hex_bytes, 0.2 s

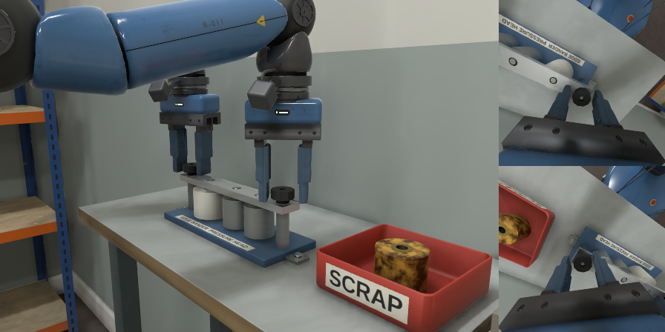R 44 150 544, 0 100 0, -99 0 17, 42. L -102 150 716, 0 100 0, -84 0 54, 42. Base. Camera 239, 0 21 98, 100 1 0

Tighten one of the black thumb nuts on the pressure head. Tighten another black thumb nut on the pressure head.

8008008008008008008E78008008008008008008D5800800800
